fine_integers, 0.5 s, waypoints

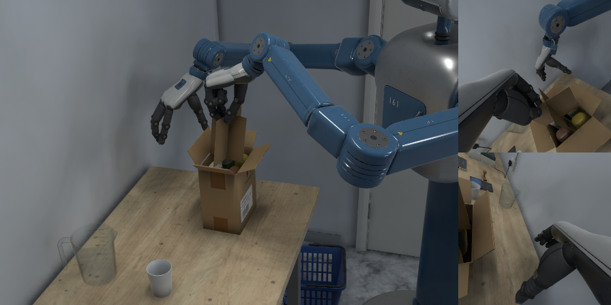R 681 -492 231, 0 0 -100, 100 0 0, 136, tips 21 -15 175, 30 148 177, 6 149 178, -18 150 173, -40 147 146. L 636 -254 377, 15 -7 -99, -55 83 -14, 0, tips 22 -56 176, 33 -74 178, 9 -74 178, -14 -60 80, -31 -59 72. Camera 1319 1247 1165, -37 -79 -48, -89 44 -5
68105,-49238,23144,-22177,-22206,9,13630,2121,-1549,17527,2994,14845,17698,561,14916,17795,-1781,14970,17269,-3989,14702,14587,63611,-25358,37670,-8751,28856,-1621,0,2150,-5592,17645,3340,-7440,17820,918,-7413,17774,-1395,-6010,7963,-3108,-5931,7243

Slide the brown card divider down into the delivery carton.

68109,-49214,23154,-22182,-22219,11,13630,2120,-1548,17527,2995,14843,17699,561,14914,17795,-1781,14968,17270,-3989,14700,14587,63144,-25638,37057,-8889,28923,-1220,0,2266,-6840,17207,3191,-6834,17530,827,-6820,17447,-1412,-6041,7920,-3055,-5929,7246
